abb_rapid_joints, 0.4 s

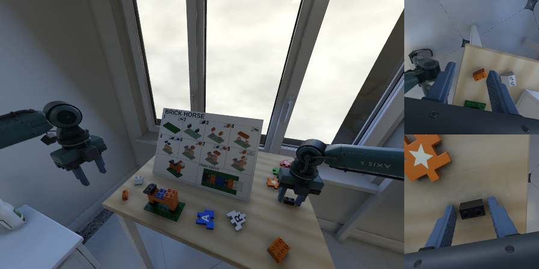R joints 109 57 -123 106 -84 72 60, 444 -291 16, 0 -1 -100, -26 -97 0, 46. L joints 104 71 -96 104 97 -97 -73, 426 369 123, -1 0 -100, 96 -29 -1, 46. Torso joints 233. Base. Camera 120 4 448, 88 4 -48, 4 -100 0
T_ROB_R: MoveAbsJ [108.9,56.5,-122.5,105.6,-84.4,71.6,60.3], vmax, fine, tool0;
T_ROB_R: g_MoveTo 45.7;
T_ROB_L: MoveAbsJ [104.2,70.7,-95.8,103.9,96.6,-96.8,-73.5], vmax, fine, tool0;
T_ROB_L: g_MoveTo 45.6;
Set_torso [232.6];
Set_base [0.0,0.0,0.0];

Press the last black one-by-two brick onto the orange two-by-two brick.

T_ROB_R: g_MoveTo 0.3;
Set_base [0.1,0.0,0.0];
